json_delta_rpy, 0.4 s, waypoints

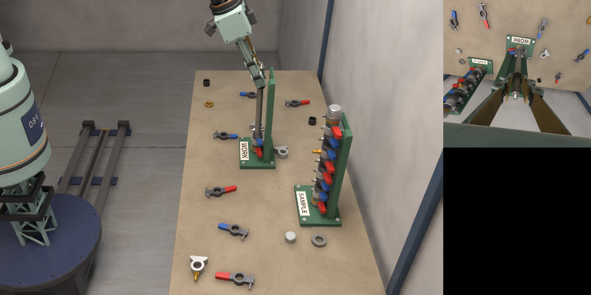R 874 0 308, 40 0 -92, 0 100 0, 27. Base. Camera 777 -1170 977, -1 78 -63, 100 1 -1

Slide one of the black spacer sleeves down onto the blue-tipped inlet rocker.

{"arm": {"position": {"x": -0.4, "y": 0.0, "z": -116.0}, "rotation": {"roll": 0.0, "pitch": -0.3, "yaw": 0.0}, "grip": 0.10}, "base": {"forward": 0.0, "left": -0.1, "turn_left": 0.0}}
